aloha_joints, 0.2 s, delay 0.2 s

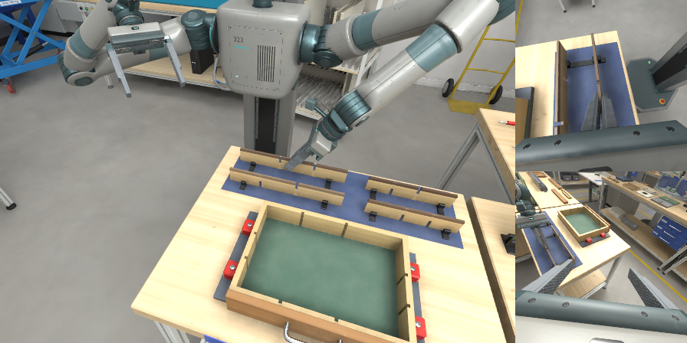R joints 69 50 -26 142 -94 89 35, 491 -153 1150, 54 58 -61, 74 -67 2, 128. L joints -38 133 14 135 -47 21 -60, 418 210 919, 0 -53 -85, -100 0 0, 5. Torso joints 645. Base. Camera 1070 304 1495, -70 -21 -68, -30 95 2
[-0.666, 2.313, 0.253, 2.364, -0.813, 0.369, -1.053, 0.04, 1.205, 0.866, -0.452, 2.486, -1.643, 1.547, 0.609, 1.00, 0.645, 0.000, 0.000, 0.000]

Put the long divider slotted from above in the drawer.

[-0.489, 2.275, 0.299, 2.355, -0.711, 0.544, -1.015, 0.00, 1.205, 0.866, -0.452, 2.486, -1.643, 1.547, 0.609, 1.00, 0.645, 0.000, 0.000, 0.000]
